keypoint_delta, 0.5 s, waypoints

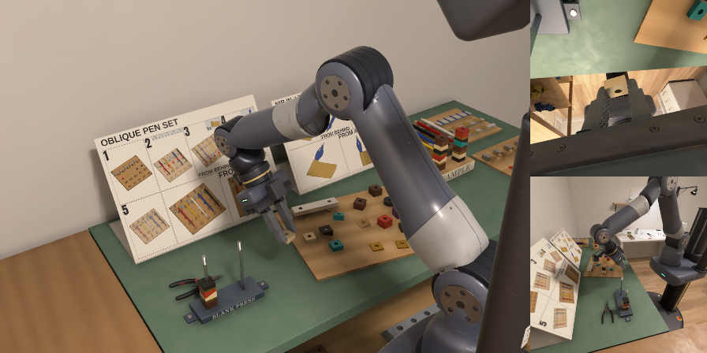R 10 735 976, 42 85 -33, 63 -1 78, 25. Base. Camera 876, -2 52 85, 100 4 0

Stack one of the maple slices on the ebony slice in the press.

R406456465493500504468501459 B500500500
